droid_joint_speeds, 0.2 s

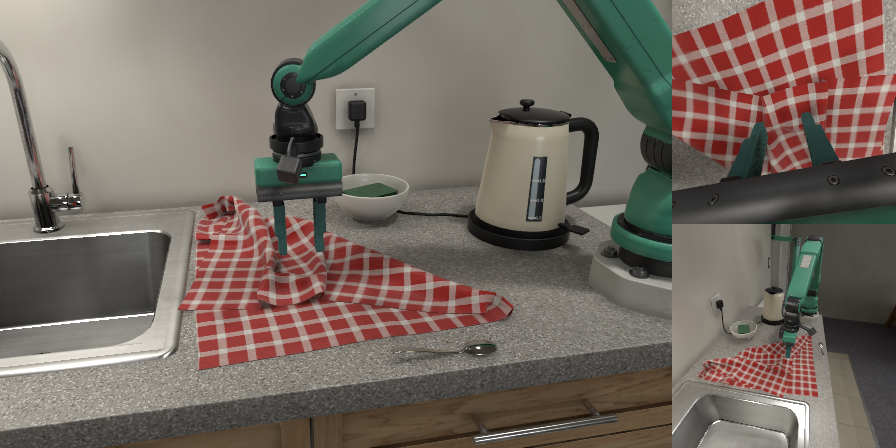R joints -36 36 89 56 81, 418 306 87, -1 0 -100, 70 71 -1, 40. Camera -6 842 400, 52 -76 -38, -83 -56 -1

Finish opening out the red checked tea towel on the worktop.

[0.00, 0.00, 0.00, 0.00, 0.00, 0.64]
